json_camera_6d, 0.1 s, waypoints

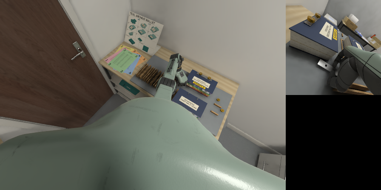R 346 -110 949, 0 43 90, 60 72 -34, 7, tips 23 36 129, 25 71 131, 8 52 80, -13 49 71. Base. Camera 1627, 0 -43 -90
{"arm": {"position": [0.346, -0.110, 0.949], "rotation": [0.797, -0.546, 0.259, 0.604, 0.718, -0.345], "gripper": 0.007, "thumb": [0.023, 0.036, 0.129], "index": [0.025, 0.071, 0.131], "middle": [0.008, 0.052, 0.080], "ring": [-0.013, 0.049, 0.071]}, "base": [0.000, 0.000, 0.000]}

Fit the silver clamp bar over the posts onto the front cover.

{"arm": {"position": [0.346, -0.114, 0.941], "rotation": [0.798, -0.546, 0.256, 0.603, 0.718, -0.348], "gripper": 0.000, "thumb": [0.023, 0.044, 0.125], "index": [0.027, 0.060, 0.125], "middle": [0.008, 0.052, 0.078], "ring": [-0.013, 0.050, 0.069]}, "base": [0.000, 0.000, 0.000]}
